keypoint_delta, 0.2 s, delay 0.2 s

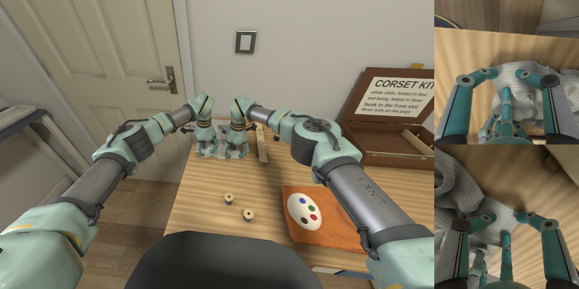R 80 536 521, -1 100 3, 1 3 -100, 41, tips 0 -29 147, 24 14 147, -24 14 147. L -52 535 534, 0 100 0, -47 0 88, 36, tips 0 26 147, 23 -13 147, -22 -13 147. Base. Camera 553, 0 68 73, 100 0 0

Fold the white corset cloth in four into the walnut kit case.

R500505500501499505501499496i500500500m500500500 L500507499503499497498499505t500500500i499500500m500500500 B500500500
